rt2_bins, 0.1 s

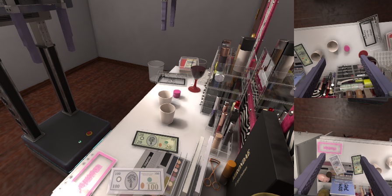R 678 -270 353, 0 0 -100, 0 100 0, 80. L 793 170 353, 0 0 -100, 0 100 0, 80. Camera 1047 -487 468, -39 72 -57, 88 47 -1

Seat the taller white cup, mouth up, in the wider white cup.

0 128 128 128 128 128 128 0 128 128 128 128 128 128 0
